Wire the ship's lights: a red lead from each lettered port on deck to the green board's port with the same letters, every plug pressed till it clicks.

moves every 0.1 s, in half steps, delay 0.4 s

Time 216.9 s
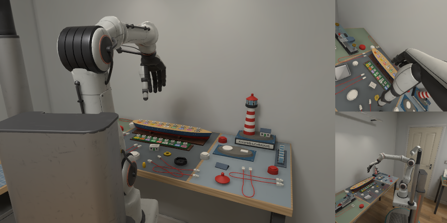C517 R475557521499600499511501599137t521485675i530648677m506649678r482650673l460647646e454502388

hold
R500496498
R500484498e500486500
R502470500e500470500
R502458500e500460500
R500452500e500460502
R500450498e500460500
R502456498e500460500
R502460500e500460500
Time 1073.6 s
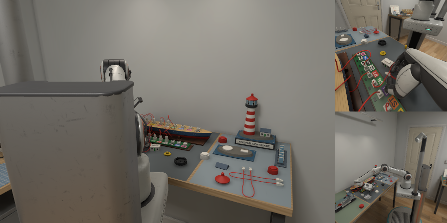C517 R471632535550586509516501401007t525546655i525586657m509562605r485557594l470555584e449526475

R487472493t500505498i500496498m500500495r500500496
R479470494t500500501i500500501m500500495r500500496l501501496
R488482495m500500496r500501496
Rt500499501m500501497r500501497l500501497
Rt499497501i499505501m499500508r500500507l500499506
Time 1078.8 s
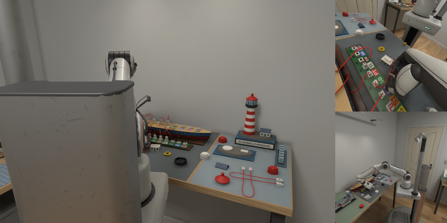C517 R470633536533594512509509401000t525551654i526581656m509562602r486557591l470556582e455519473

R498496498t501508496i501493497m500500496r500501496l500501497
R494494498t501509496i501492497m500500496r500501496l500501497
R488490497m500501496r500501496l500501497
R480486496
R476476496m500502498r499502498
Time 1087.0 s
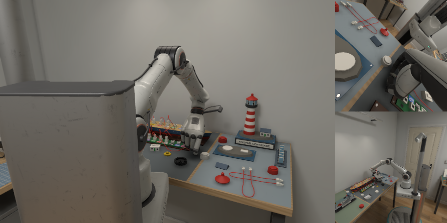C517 R531633512495600502473500404007t524547655i525586656m509564589r486561580l469559573e501515464

hold
hold
hold
hold
hold
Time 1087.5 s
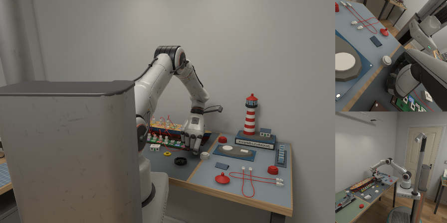C517 R531633512495600502473500404007t524547655i525586656m509564589r486561580l468559573e501515464

hold
hold
Ri500499500
hold
R500492500
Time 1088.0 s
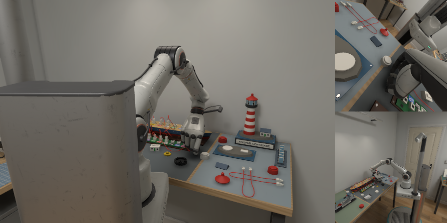C517 R531633512495600502473500404007t524547655i525586656m509564589r486561580l468559573e501515464

R498484498i500499500
R494480498497498490500i500501500m500499505r500498503l501499502
R490482499494496480500m500498510r500499505l501497507
R486488501494494474500m500498512r500499504l501498505
R486492501494494472500m500500505r500498509l502497505
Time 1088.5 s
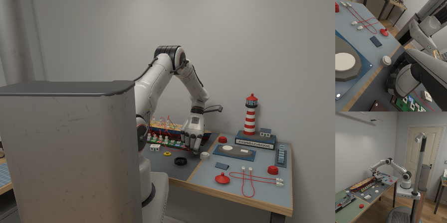C517 R531632512495600502473500404007t524547655i525585656m509564589r486561580l468559573e501515464

R486496499494494472500m500500503l501498504
R488498499494494474500m500500503r500498506
R488498499494494474500m500500503r500500503l500500502
R488498499494496474500m500500503r500500502l501501502
R486498499494496474500m500501503
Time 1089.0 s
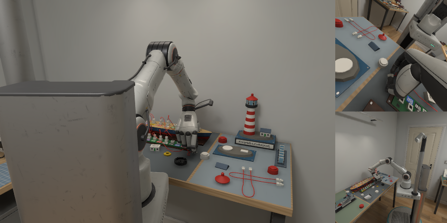C517 R529629512515599497478500402006t524547655i525586656m509562600r486558589l470555580e494511465

R488498499494494474500l500501502
R492498499495496482500
hold
hold
R500500498500500500500
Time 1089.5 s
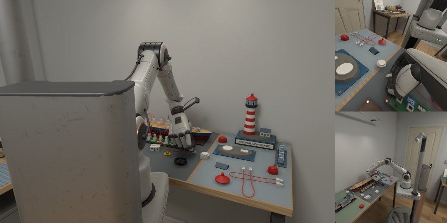C517 R527629512539592493483499401006t524547655i525586656m509562605r486557594l470555584e485512468

R500500498
hold
hold
hold
hold
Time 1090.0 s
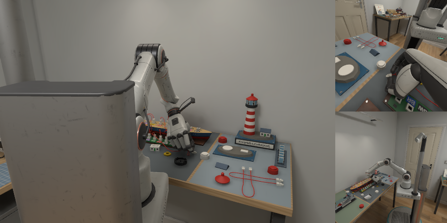C517 R527629512544589491484498401007t524547655i525586656m509562605r486557594l470556585e483513469

R500500494500486502500
R501502492502470506500
R499502490502466506500
R501502490500466506500
R501502490500466506500
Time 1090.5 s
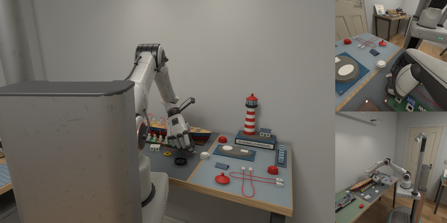C517 R527629512544590492485498401007t524547655i525586656m509562605r486557594l470556585e483513469

R501502492500468506500
R500508494500480504500
R500512496
R500512498
R502510498
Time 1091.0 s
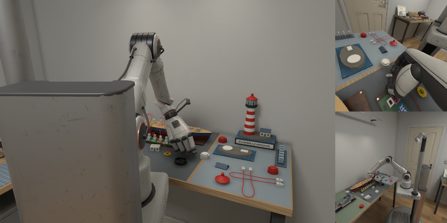C517 R527630511538592507518500402006t524547655i525586656m509562605r486557594l470556585e479504463

R502506498
hold
hold
R502500498
R502496498500502500500
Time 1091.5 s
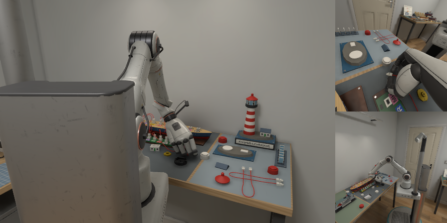C517 R527632511537593510524501403006t524547654i525586656m509562605r486557594l470556585e479502462

R502496498508514501500
R502500498514522503500
R502502498510516503500
R502502498
hold
R500500498
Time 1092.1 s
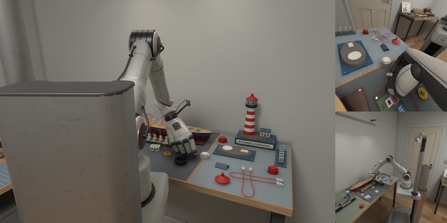C517 R527632511537592512517506402006t524547655i525586656m509562605r486557594l470556585e479502462

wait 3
R502500498
hold
hold
Ri499500501
hold
Rt500503500i500498501
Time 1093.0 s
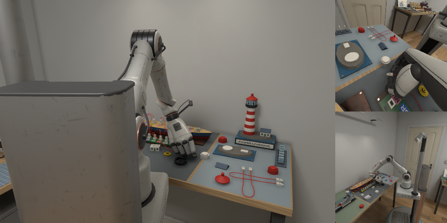C517 R527633511536592513513508401006t524547655i525586656m509562605r486557594l470556585e481501461

Rt500505500i500496500
Ri500495500
Rt500504500i500495500
Rt500499500i500499500
Rt500501499i500498499m500500499r500500499l501500499
Rt501503497i501496497m500499495r500500496l501500496
Rt501505497
Rt501503498m500500495r500500496l501501496
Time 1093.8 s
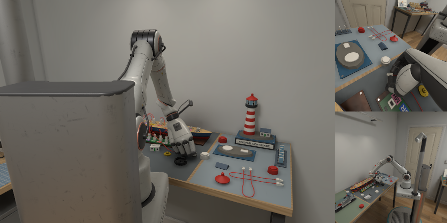C517 R527633511536592512513508401000t524551655i526582657m509562605r486557594l470556585e481501461

Rt500502500i500498500m500500495r499500496l501501496
Rr499500496
Rm500501496r500501496l500501497
hold
R500498498t500503499m500501500r500502499
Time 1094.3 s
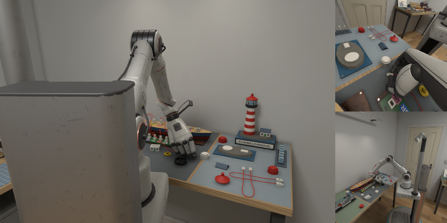C517 R527633511536592513513508401000t525552653i526581656m509561600r486557589l470556580e481502461

R500492498t501507497i501494497
R500482498t501511495i502490495m500500499r499501498l500500499
R500468498i502489494m500501496r499501497l500501498
R500458498502500500500t501511495r499501497l500501497
R500454500504500500500i502489495m500501497r500501497l500501498
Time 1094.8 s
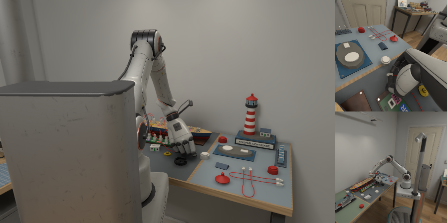C517 R527633511536592513513508401000t524551654i526581656m509563594r486558584l470558576e481501461

R498452502506502500500m500500498r500502498
R497440510514508505500
R493430519523514512500
R492428527532524522500t502513494i503487493r500500499l501500499
R490434531537532531500t502512495i502488494m500501499
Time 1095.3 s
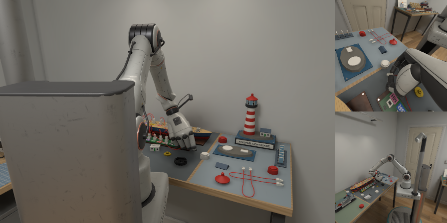C517 R527625511536592514513510401000t524553654i526580656m509564591r486560581l469559573e480496457

R491442533539534535500t502515494i502486492
R491450535539536537500t503517492i503483490
R489458535537536539500t503519490i504481488
R489462535535534539500t503522489i504479487
R489466535535534539500t503524487i505477485
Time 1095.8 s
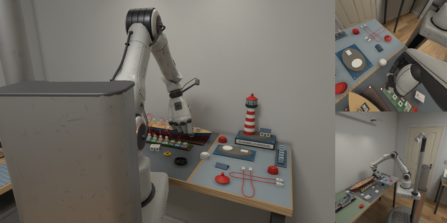C517 R525607518527591530492534406000t524553654i526580656m509564589r486561580l469559572e481486444

R487472535535536539500
R487474535535538539500i504476484
R487478535533538540500t504523487
R485482537531540540500
R485486539529540540500
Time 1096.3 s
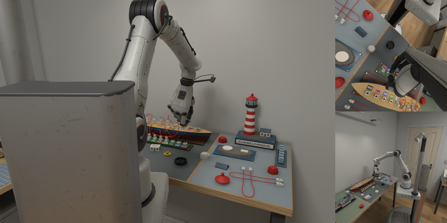C517 R521596530512583554448551432000t525554654i527580656m509564589r486561579l469559572e487481435

R483488541529542540500
R481492544527542538500
R481498546525544538500
R481504546521546538500
R480510550519548537500
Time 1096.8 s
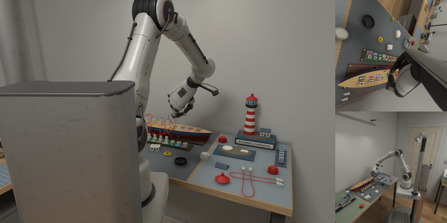C517 R517589542509569572412539474000t524554654i526580656m509564589r486561579l469559572e490479430

R476518552515546535500t504524487i505476485
R474532556511546535500
R476546556507546534500
R479560546502534524500
R485566533499520514500
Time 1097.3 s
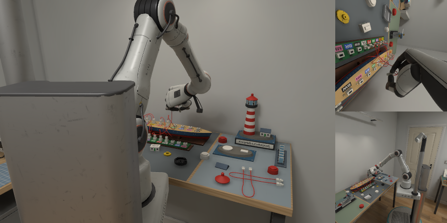C517 R513588556521559578402507521000t524554654i526580656m509564589r486561579l469559572e490480432

R491558519499510508500
R494544506498502504500
R498522500
R500508498500500500500t504523488i505477486
Rt503519491i504481489m500500499r499501498l500501499
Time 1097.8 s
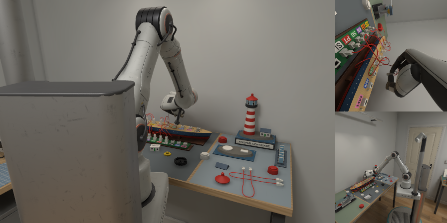C517 R508602570532564570417482553000t524554654i526580656m509564589r486561579l469559572e490487444

Rt502515493i503484492m500501497l500501498
Rt501511495i502488494m500500498r500502498
Rm499500500r500501500l501500500
Rt502511495m500499502r500500501
hold
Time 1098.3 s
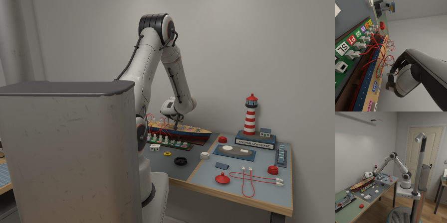C517 R508608571531565569418481554000t524554654i526580656m509565589r486561579l469559572e491491448

R500504496504496498500
R502510494508494497500
R502512494508494497500t502513494i503486493l500499501
R502512496508494497500t501511495i502488494
R500510496506494498500
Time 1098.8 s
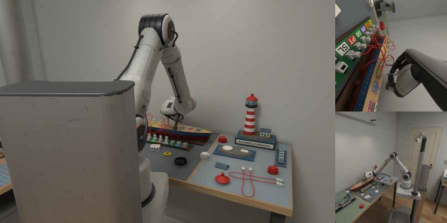C517 R508608571531565569418481554000t524553654i526580657m509564588r486562578l469560571e491491448

R500508498506494498500t502513494i503486493
R500506500t502512494i503487493
R500506500t502513494
R500504498t502515493i502484491
R500502496t502518491i502482489
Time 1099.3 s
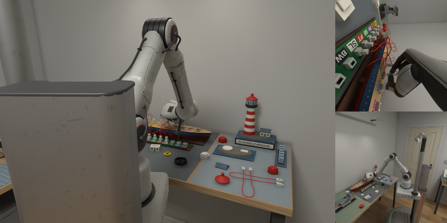C517 R508611570529559575415480548000t524553654i526580657m509564588r486562579l468559572e493494450

R500502498t503520490i504479488
R500504500t503523487i500477485
Rt505525486i497477485
R502498500i504475483
hold
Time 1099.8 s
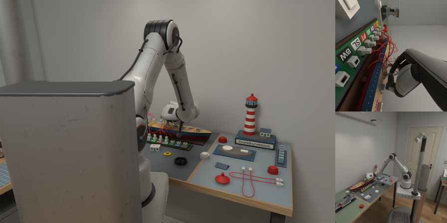C517 R508612570528558577414480547000t524554654i530580657m509564588r486562579l468559572e494495451

Rt508526485i505474483
hold
hold
hold
hold
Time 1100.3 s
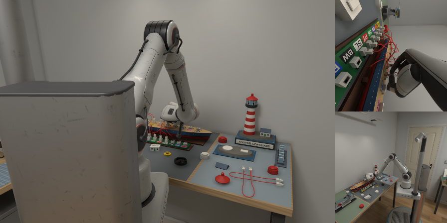C517 R508613570528558576414480547000t521553655i526580657m509564588r486562579l468559572e494495451

hold
hold
hold
hold
hold
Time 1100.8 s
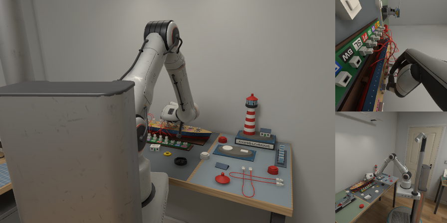C517 R508613570528558576414480547000t522553655i526580657m509564588r486562579l468559572e494495451

hold
R498500500
R498502498
R498504498
hold
R498506500
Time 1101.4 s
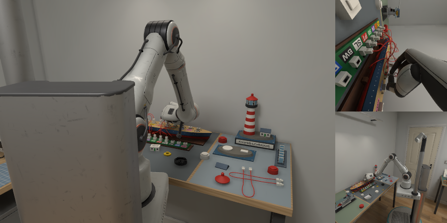C517 R508613570528558576414480547000t522553655i526580657m509564588r486562579l468559572e494495451

hold
hold
R500504498500496500500
R500500498500490500500
R500500498500482498500
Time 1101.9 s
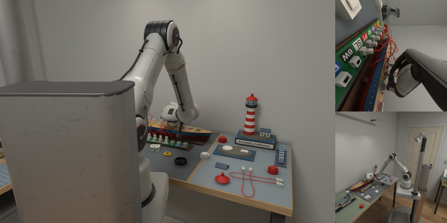C517 R508613570528558577414480547000t522553655i526580657m509564588r486562579l468559572e495496451

R500500498500478500500
R500502498500484500500
R500504500
R498506500
R498508498
